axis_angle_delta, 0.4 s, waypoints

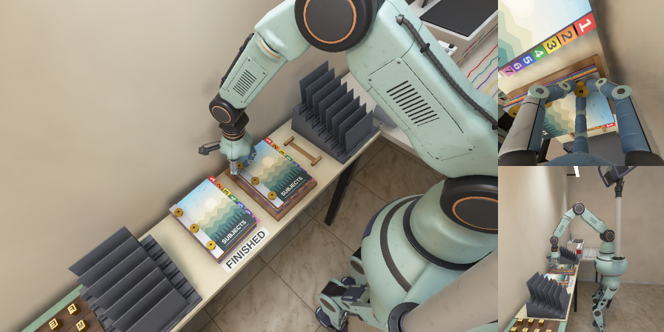R 483 141 73, 1 0 -100, 59 -81 0, 19, tips 0 -17 146, 15 9 146, -16 9 146. Base. Camera 59 434 803, 45 -35 -82, -68 -73 -6

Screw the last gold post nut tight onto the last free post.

position: 0.2 -0.1 0.0; rotation: -0.01 -0.01 1.00 51.8; gripper: 2.5; thumb: 0.0 -0.3 0.0; index: 0.3 0.1 0.0; middle: -0.2 0.2 0.0
base: 0.0 0.0 0.0
